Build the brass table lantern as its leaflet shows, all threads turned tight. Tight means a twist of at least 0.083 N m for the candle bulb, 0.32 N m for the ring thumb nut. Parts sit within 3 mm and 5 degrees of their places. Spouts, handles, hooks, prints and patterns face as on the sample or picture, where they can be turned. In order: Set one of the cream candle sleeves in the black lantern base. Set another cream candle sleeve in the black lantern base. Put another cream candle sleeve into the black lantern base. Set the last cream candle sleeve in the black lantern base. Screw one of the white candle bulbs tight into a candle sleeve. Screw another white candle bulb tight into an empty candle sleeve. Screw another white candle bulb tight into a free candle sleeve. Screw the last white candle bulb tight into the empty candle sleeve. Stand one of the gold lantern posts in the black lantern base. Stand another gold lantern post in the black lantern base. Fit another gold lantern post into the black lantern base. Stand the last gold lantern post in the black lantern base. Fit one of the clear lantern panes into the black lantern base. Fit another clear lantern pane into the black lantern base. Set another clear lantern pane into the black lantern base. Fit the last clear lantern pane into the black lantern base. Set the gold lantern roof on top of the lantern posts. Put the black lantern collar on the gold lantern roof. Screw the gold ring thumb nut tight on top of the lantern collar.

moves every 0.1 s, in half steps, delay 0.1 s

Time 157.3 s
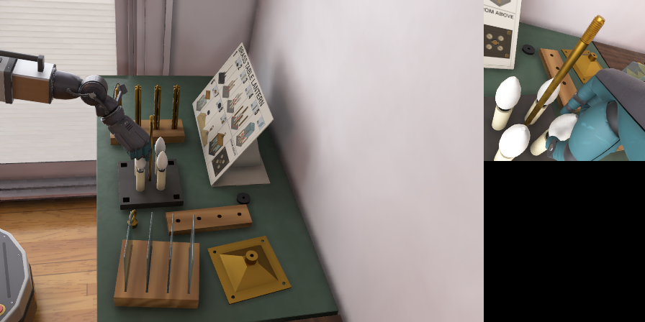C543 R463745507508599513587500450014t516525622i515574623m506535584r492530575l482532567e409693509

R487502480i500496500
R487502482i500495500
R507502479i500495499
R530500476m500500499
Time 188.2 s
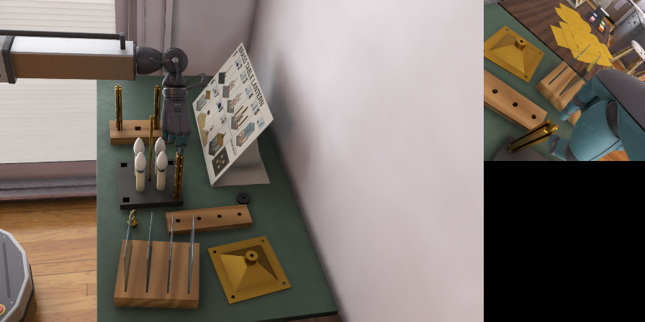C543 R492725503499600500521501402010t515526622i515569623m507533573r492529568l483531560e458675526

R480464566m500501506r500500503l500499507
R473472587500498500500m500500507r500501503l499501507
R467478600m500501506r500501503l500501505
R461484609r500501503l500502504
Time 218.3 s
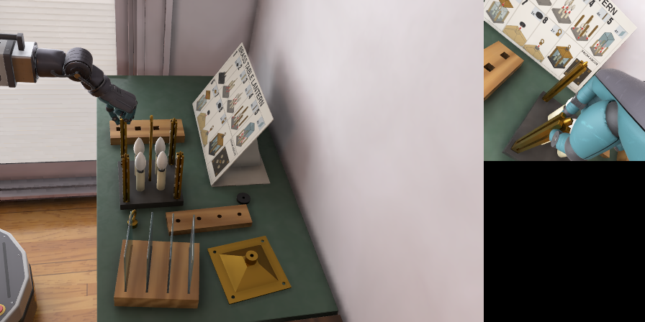C543 R448733529497600501598503521000t516535622i516563622m507533570r493529564l483531556e399682515

R502510500
R500510498
R500510498
R502510500
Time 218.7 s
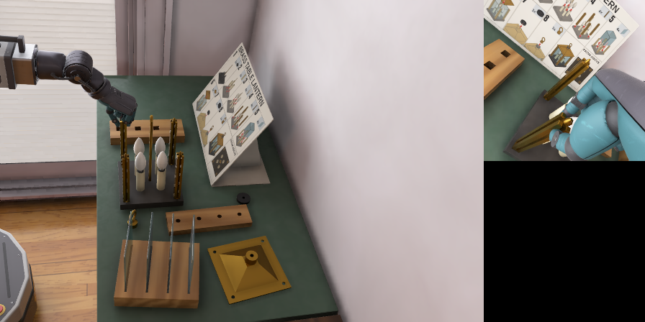C543 R448736529497600501598503521000t516535622i516563622m507533570r493529564l483531556e399684515

R502506500
hold
hold
R502502500t501507497i500495499
Rt500501500i500499500r500500501l500500501
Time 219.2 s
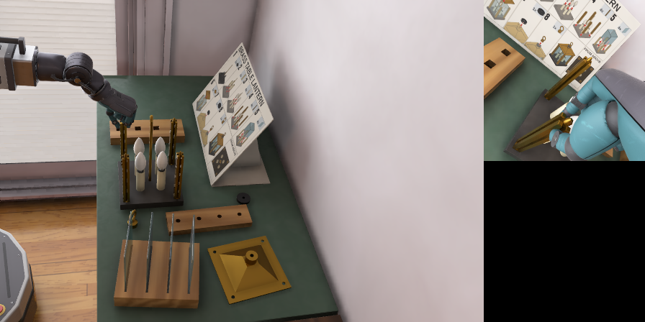C543 R448736529497600501598503521000t516535622i516563622m507533570r493529564l483531556e399685515

Rt500499500i500501500r500500501l500500501
R502498500r500500499l500500499
R502482500t500500499i500501500r500500499l500500499
R500464500t500499499i500501500
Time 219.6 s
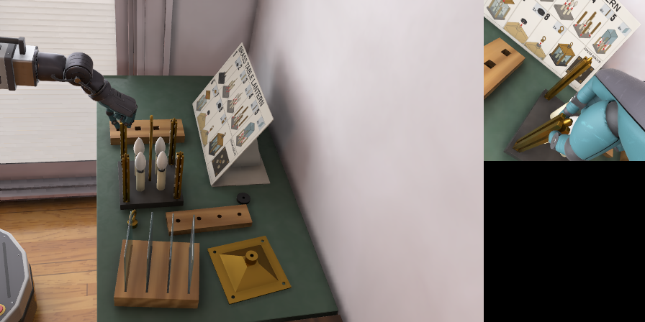C543 R448735529497600501598503521001t515533622i515565623m507533570r493529564l483531556e399683515

R500460500t500495500i499505501m500500501r500500501l500500501
R502466498t500490500i499508500m500502505r499501507l500500506
R502480498i500507500m499501510r499501506l500501510
R502494500i500503500m499502512l500500506
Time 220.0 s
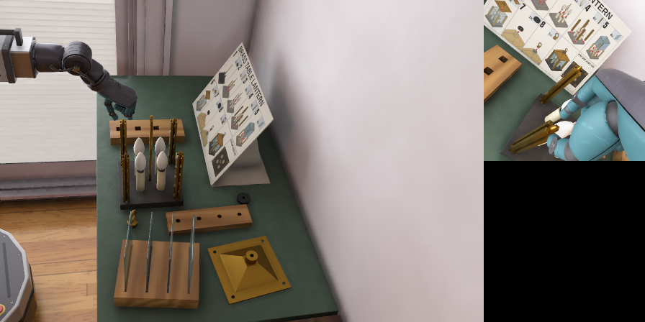C543 R448728529497600501598503521013t515525622i515572623m507534575r492530570l482531562e399677515

Rr500500505l500500506
Rm500501503r500500505l500500505
Rm500501503
Ri500501500m500501503
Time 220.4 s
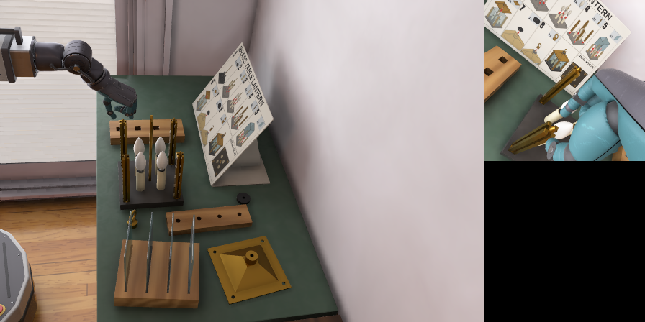C543 R448728529497600501598503521015t515523622i515572623m506535583r492530576l482531568e399677515

Rt499494501i501507500m499504506
Rt499483502i502518499m498517524r499501500l501501501
Rt500474501i505525497m498545536r499501501l500501502
Rt501476499i507523496m499555530r500501502
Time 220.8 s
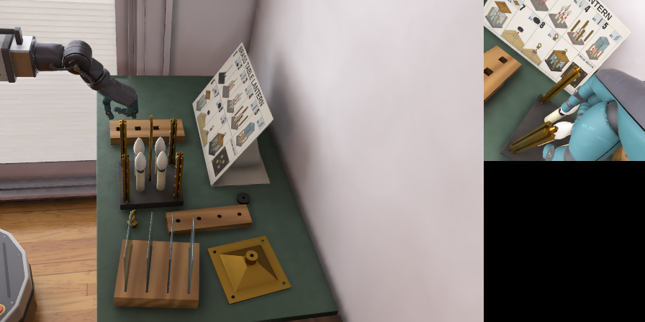C543 R448728529497600501598503521050t515507624i517590622m504554610r491531577l482531569e399677515

Rt500483498i506514497m502544513l500501502
Rm502528501
Rm502514499
hold
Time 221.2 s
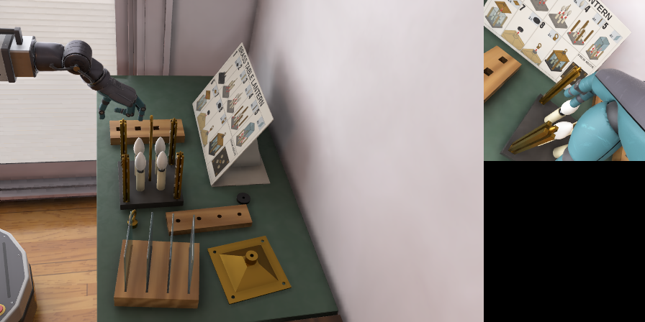C543 R448728529497600501598503521093t515491622i523604619m506603623r492531578l482532570e399677515

hold
Rm500501500
hold
R501500492t501503500i500498501m500497500
R502498474t501507500i500495502m500494500
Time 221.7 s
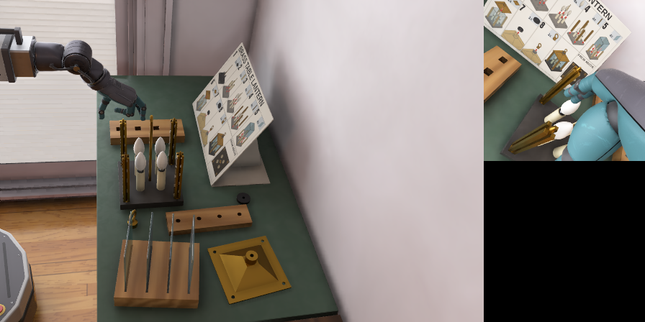C543 R448728528497600501598503521093t515491622i523603619m507604623r492531578l482532570e399677514

R503494450t500510500i500492502m500491500
R503492424t500510500i500490503m500490500
R504490404500502500500t500510500i500491502m500489500
R504490393t500511500i500493501m500489500
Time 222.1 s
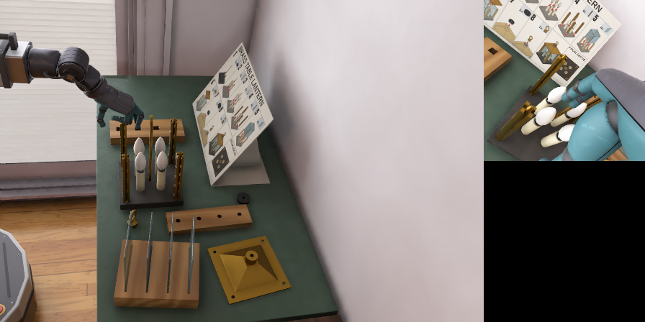C543 R449726512497600502598503521074t515504622i523592622m507592623r492531578l482532570e399676502

R507490388498502500500t500510500i500492501m500489500
R513490387t500507500i500491500m500489500
R521492388498502500500t500506500i500490500m500489500
R529494389498504500500t500505500i500490500m500489500
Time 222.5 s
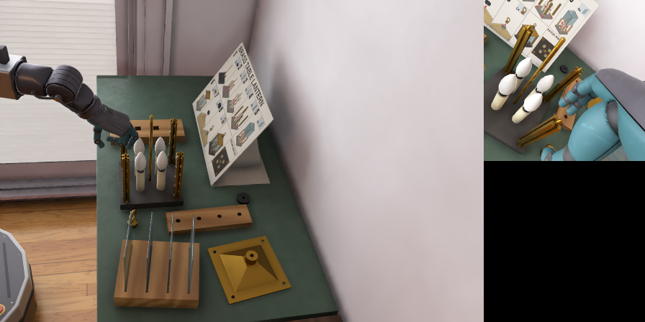C543 R451724487497600502598502520050t515514622i523581623m506578623r492531578l482532570e401674482

R533496390496504499500t500505500i500489500m500489500
R535498390496506499500t500506500i500489500m500494500
R536500392498508498500t500507500i500495500m500495500
R538502392498510498500t500507500i500496500
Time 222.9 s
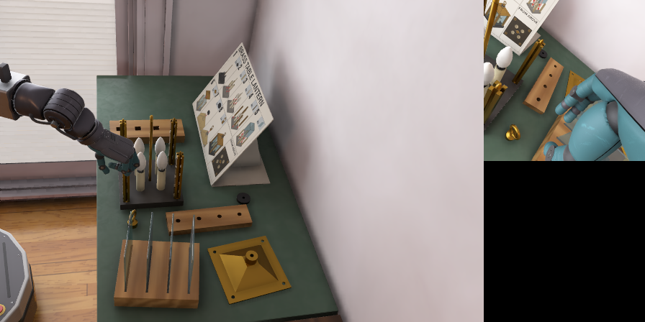C543 R458723462498600501599501515032t515521622i523569623m506568623r492531578l482532570e408674463

R536504392498510500500t500504500
R536508394498510500500t500505500
R535516404498510500500t500503499i500498500m500499499
R528526423498508500500t500507498i500496500m500497499r500499497l501500498
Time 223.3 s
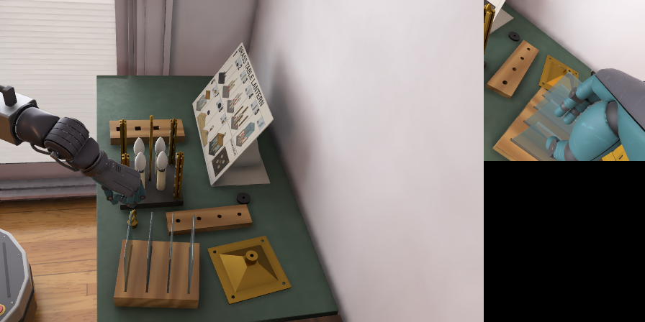C543 R466725439499600501600501508024t516527622i523566623m506566623r492531578l482532570e416675444

R518532446t499502500i501500500m500501500r499500500l500500501
R510534471498502500500i500501500l500500501
R506528489498502500500i500502500
R502516498
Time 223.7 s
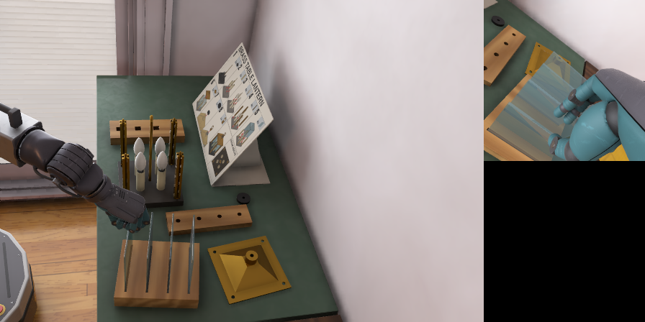C543 R468732431499600500600501506022t515529622i524566623m506566623r491531578l481532570e419681437

hold
R502498502
hold
hold
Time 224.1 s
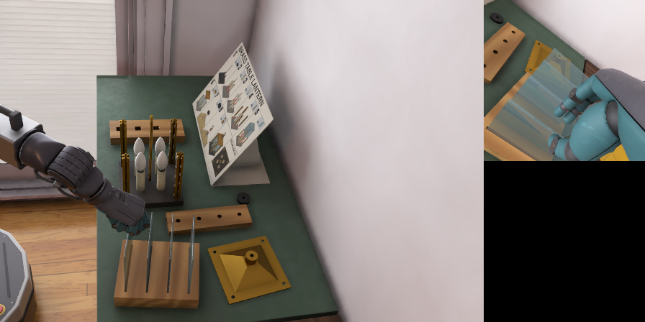C543 R468732431499600500600501505022t515529622i524566623m506566623r491531579l481532570e419681437

hold
R501500504
hold
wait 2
R502510502t500503500i500496500m500497500
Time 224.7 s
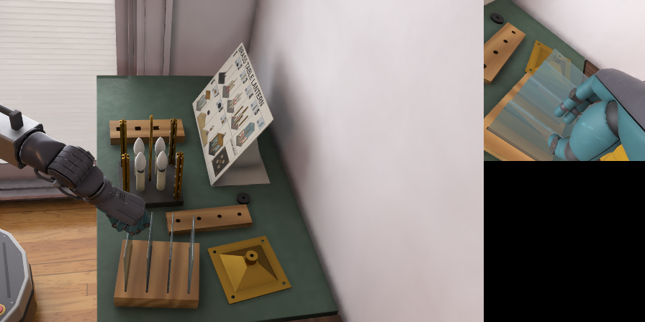C543 R468732431499600500600501505022t515529622i524566623m506566623r491531579l481532570e419681438

R502520502500500498500t500506500i500494499m500495500
R502526502i500494499m500495500
R500530500t500505500i500496499m500495500
R500524500t500504500m500495500
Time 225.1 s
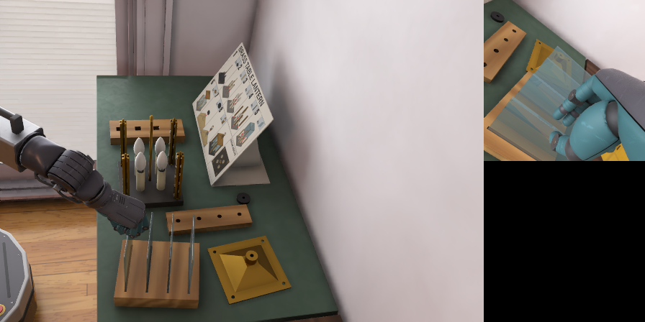C543 R468737431500600500600500506012t515534622i524560622m506561623r491531579l481532571e419686438

R502514502t500504500m500495500
R502506502t500504500m500495500
Rt500505500i500501501m500495500
Rt500501500m500499500
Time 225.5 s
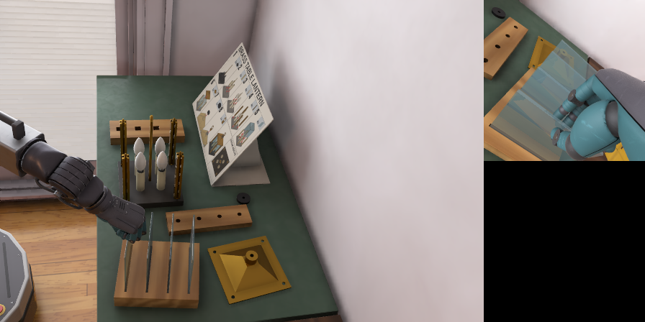C543 R468739431500600500600500505004t515539622i524559622m507556623r491531579l481532571e419688438

Rt500503499i500504501m500498499r500500499
Rt501508496i500501500m499496497r501499497l501500498
Rt501512494i499497499m499493496r501499496l502499496
Rt501511495r500499496
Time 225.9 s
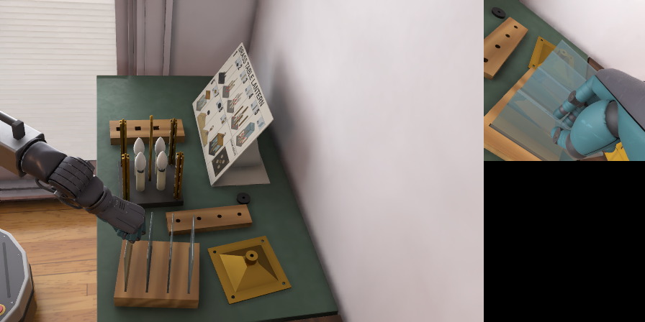C543 R468740431500600500600500505003t515540622i524561623m506556623r491531577l482532569e419688438

Rm499492496r500499496l502500496
R500496502t501509497r500499496l502500496
R500480502r500499496l501500496
R502464500m500492497r500499496l501499496
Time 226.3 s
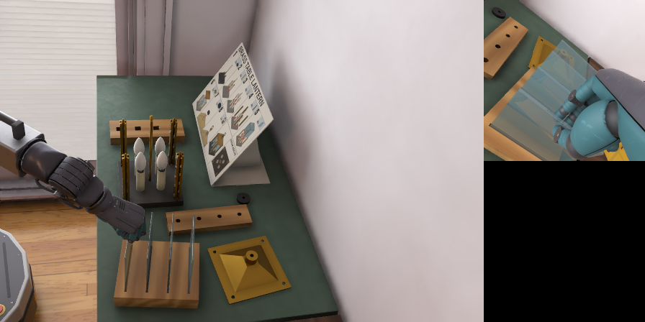C543 R468739431500600500600500506001t515541621i523558622m506556623r492530573l484531564e419686438

R502454500r500499496l500499496
R501450504r500499496
R503452519m499491496r500499496l500500498
R509454538i500498500r500500496l500501498
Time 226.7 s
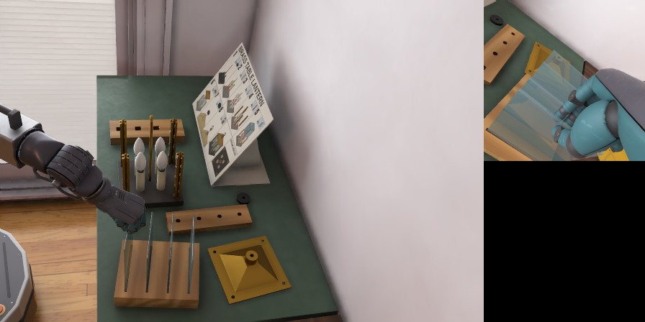C543 R468729432500600500600500505001t516541622i523560622m506554623r492528568l483530559e419678439

R513448565
R518440584500498500500
R522434596t500510496i500496499r500500497
R523434601500498500500
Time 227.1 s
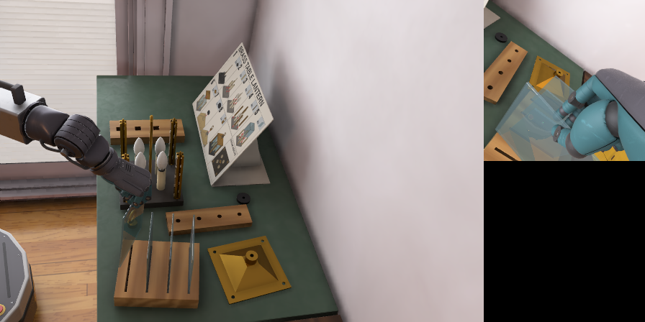C543 R471716446500600500600500506000t516541622i523559622m505554623r492528566l483531557e421667453

R523434603500496500500
R521434604
R521436604502496500500
R521438604502492500500
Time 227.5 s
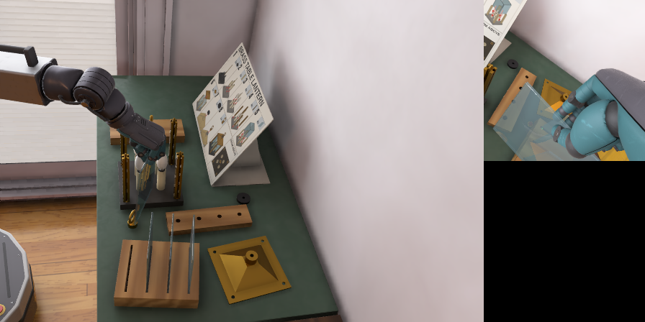C543 R476702469499600499600501508000t516541622i523559622m505554623r492528564l483531557e425655472

R525440605500488500500
R527442605500486500500t499509496m500494497r500501498
R530448608502482500500
R530454608502476500500
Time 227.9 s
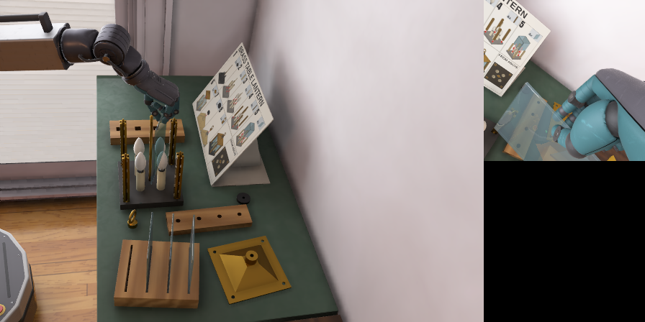C543 R481688493499600499598501517000t516541622i523559622m505554623r492529564l483531557e432643489

R528466599502476500500
R523480586502482500500
R518502567502488498500
R511518548500492498500
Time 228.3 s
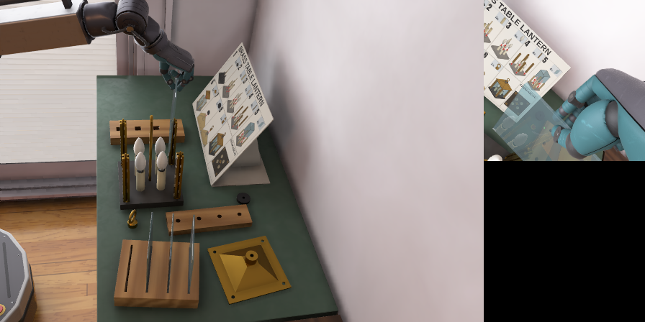C543 R487682513499600500595501532000t515541621i523559622m506554623r492529564l483531557e438640502

R508528527500496500500
R506528511
R503518505
hold
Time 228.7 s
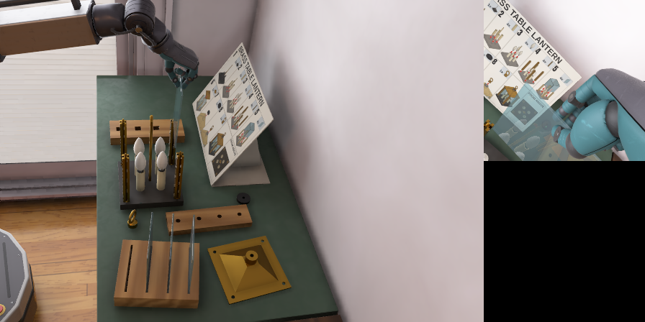C543 R488688519499600499594501535000t515541622i523559622m506554623r492529564l483531557e440644505

hold
hold
hold
R500500498500498500500t498509497i499496499
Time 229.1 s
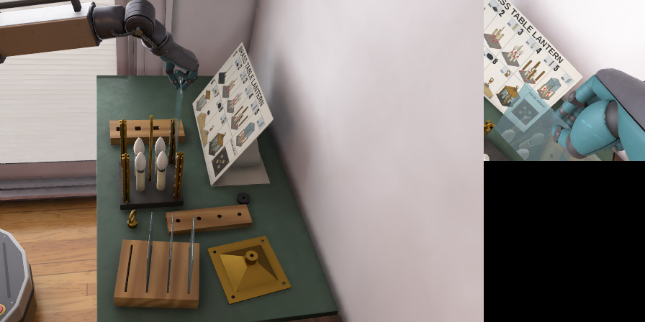C543 R488688519499600500594501535000t515541621i523559622m506554623r492529564l483531557e440644505

hold
R500500498
hold
hold
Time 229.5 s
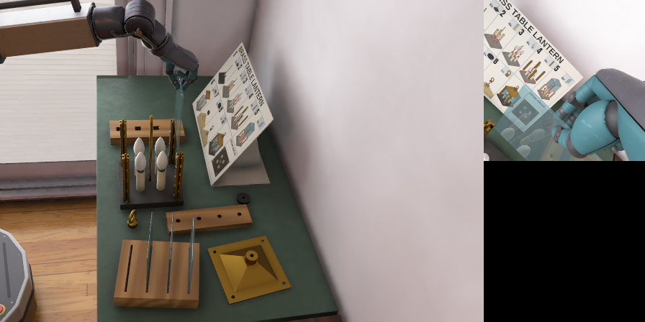C543 R488688518499600500593501536000t515541622i523558622m506554623r492529564l483531557e439644505

hold
R502502500
R502504502500498500500
R503506507500496500500
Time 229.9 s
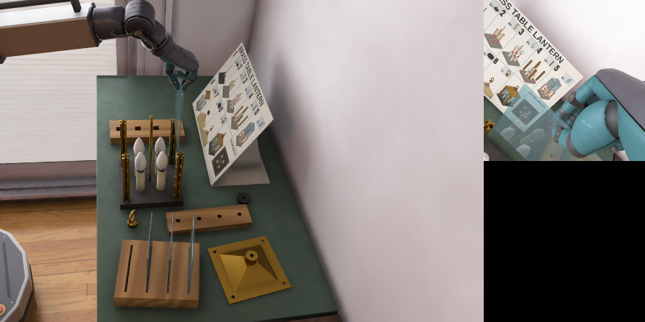C543 R488689519499600500593501536000t515541622i523558622m506554623r492529564l483531557e440645505

R503506507500494500500
R501506506500494500500
R501504504
R502506502500498500500
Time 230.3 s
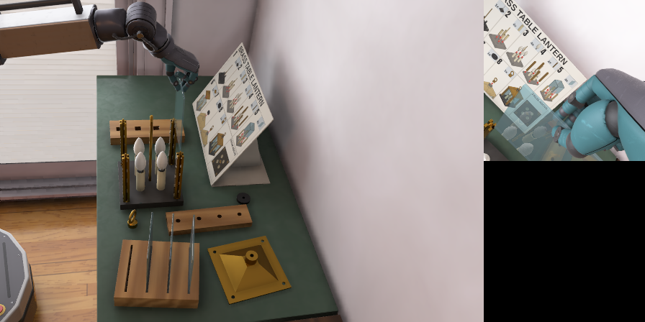C543 R489690520500600500592501539000t515541622i523558622m506554623r492529564l483531557e440646505

R502508500
R500508500
R500506500
R500506500
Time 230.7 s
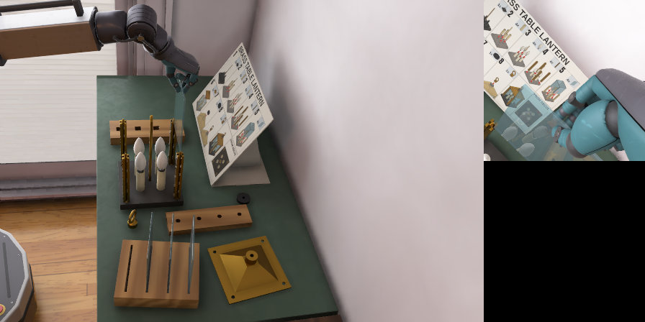C543 R489692520500600500592501540000t515541622i523558622m506554623r492529564l483531557e440647505

R502506500
R502506500
R500506500
R500504500
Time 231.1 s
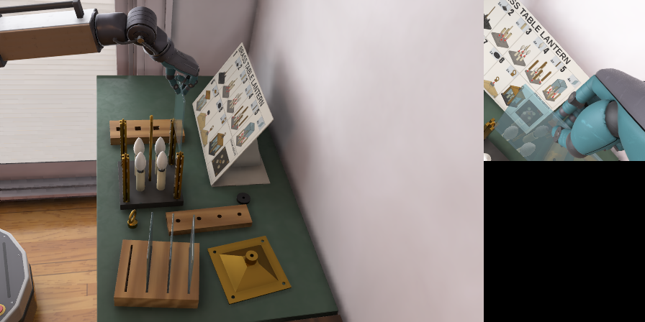C543 R489693520500600500592501540000t515541622i523558622m506554623r492529564l483531557e440649505

hold
hold
R500520498
R500544498502500500500
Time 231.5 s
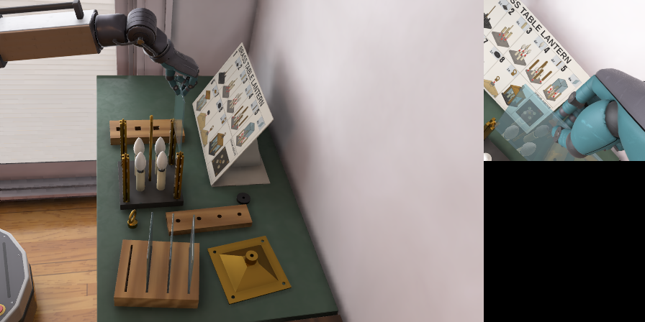C543 R489694520500600500592501540000t515541622i523558622m506554623r492529564l483531557e440650505

R502562498
R501576496502500500500
R501582496
R501584496504500499500
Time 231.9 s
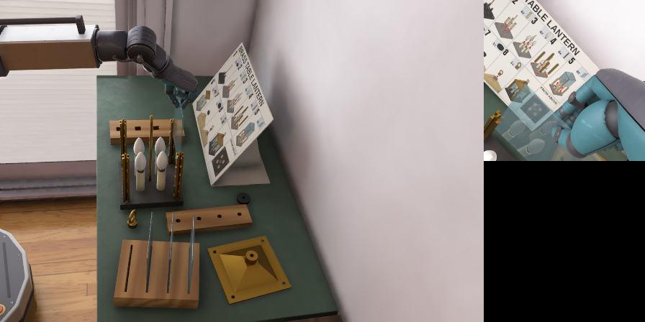C543 R489709519499600501592500540000t515541622i523558622m506554623r492529564l483531557e440664504

R501582496
R500580498502500500500
R500574498
R501562496502500500500i499496499m500494498
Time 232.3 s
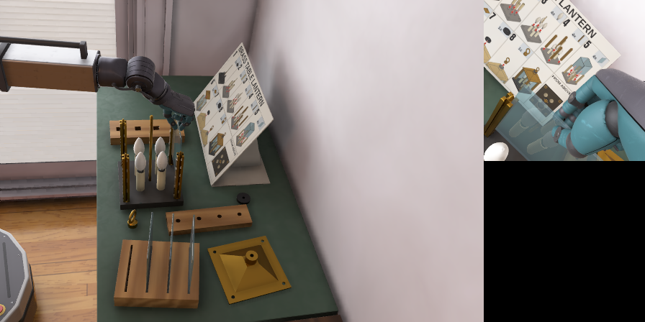C543 R489728519499600503592499540000t515541622i523558622m506554623r492529564l483531557e440680503

R500540498
R500522500
R500510500
hold
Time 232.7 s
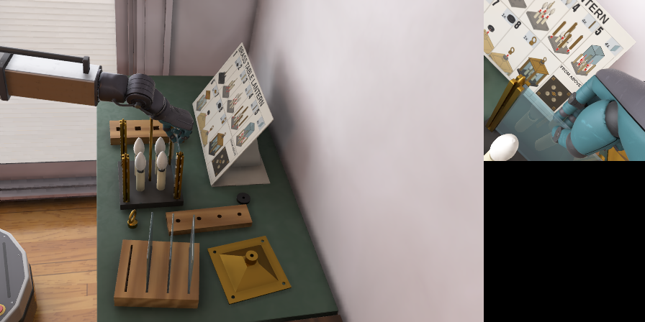C543 R489736519499600504592499540000t515541622i522558622m506554623r492529564l483531557e440685502

hold
R502500500t499505498i500498500m500497499r500500499
R502502500t500501500i501500500m500499500r500500501
Rt500499500i500501500m500501500r499500500
R500498500r500500499
R500480500t500499499i499501500m500501499r500500499
R500462500i500502500m500501499
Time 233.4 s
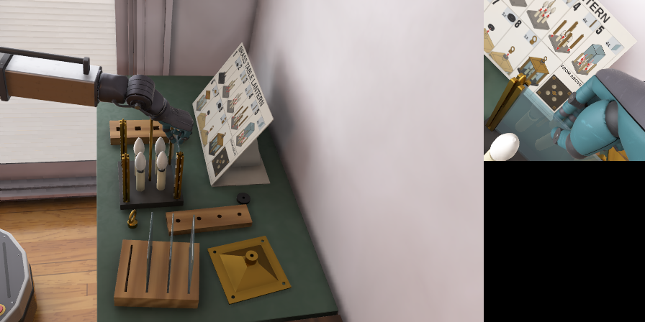C543 R489734519499600504592499540004t515539622i522559622m506556623r493529564l483531557e440684502

R503454496500502500500t500495500i500505501m500505500r500500501
R504454488500504500500t500491500i501509501m500510500r499501505l500500502
R506460471500510500500t500491500i501508500m500509500r499501506l500500509
R510466447498514502500i501504500l500500506
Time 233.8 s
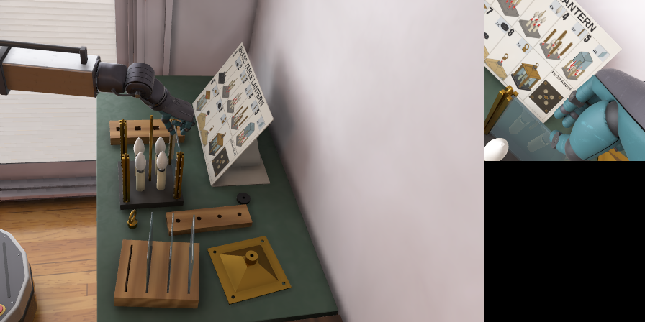C543 R489724515500600504593499536020t515531622i523567623m506564623r492529569l483531560e440676500

R506476418496518501500t500498500r500500506l500501508
R500484395496520501500i500499500r500500505l500501506
R493492382496516499500i500498500r500501504l500501506
R490498377498514500500r500501502
